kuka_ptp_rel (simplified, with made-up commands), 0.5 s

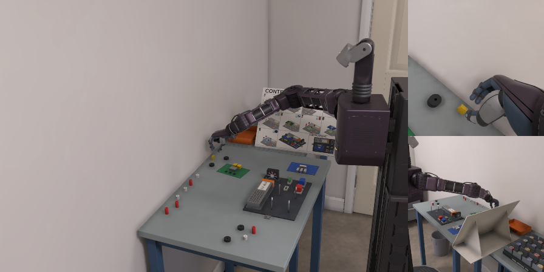R joints 77 53 -100 78 32 -39 76, 638 -334 61, 23 -6 -97, 94 -25 24, 19, tips 13 23 104, 20 53 105, 5 55 105, -8 34 55, -18 33 50. Torso joints 651. Base. Camera 268 1549 992, 20 -89 -41, -98 -20 -5

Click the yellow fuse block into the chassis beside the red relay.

PTP_REL {A1 -0.13, A2 -0.13, A3 0.02, A4 -0.29, A5 -0.02, A6 0.17, A7 -0.01}
GRIP(11.9)
SET_thumb({thumb_x 0.1, thumb_y 1.9, thumb_z 0.9})
SET_index({index_x -0.5, index_y 0.4, index_z 0.3})
SET_middle({middle_x 0.0, middle_y -0.3, middle_z 0.5})
SET_little({little_x -0.1, little_y -1.0, little_z -0.5})
